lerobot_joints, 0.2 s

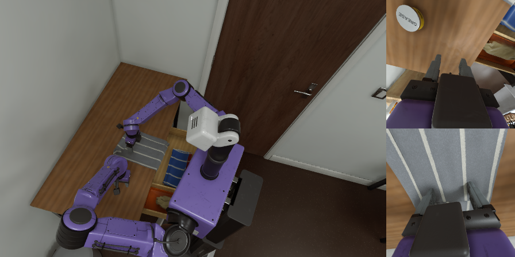R joints 93 32 53 87 78 64 27, 518 -183 132, 0 0 -100, -13 99 0, 80. L joints 115 25 50 114 -61 -65 26, 412 79 242, 0 0 -100, -94 -34 0, 46. Torso joints 843. Base. Camera 59 375 1365, 13 -56 -82, -90 -41 14
{"right_j1.pos": 93.1, "right_j2.pos": 32.3, "right_j3.pos": 52.5, "right_j4.pos": 87.2, "right_j5.pos": 77.9, "right_j6.pos": 63.7, "right_j7.pos": 27.4, "right_grip.pos": 86, "left_j1.pos": 114.7, "left_j2.pos": 24.7, "left_j3.pos": 50.1, "left_j4.pos": 114.2, "left_j5.pos": -61.0, "left_j6.pos": -65.1, "left_j7.pos": 25.7, "left_grip.pos": 49, "t1.pos": 843.0, "forward.pos": 0.0, "left.pos": 0.0, "turn_left.pos": 0.0}

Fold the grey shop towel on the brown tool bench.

{"right_j1.pos": 92.0, "right_j2.pos": 30.3, "right_j3.pos": 53.3, "right_j4.pos": 83.3, "right_j5.pos": 79.2, "right_j6.pos": 64.2, "right_j7.pos": 25.3, "right_grip.pos": 86, "left_j1.pos": 114.6, "left_j2.pos": 24.6, "left_j3.pos": 50.2, "left_j4.pos": 113.9, "left_j5.pos": -60.8, "left_j6.pos": -65.1, "left_j7.pos": 25.5, "left_grip.pos": 49, "t1.pos": 842.8, "forward.pos": -0.1, "left.pos": 0.0, "turn_left.pos": 0.0}
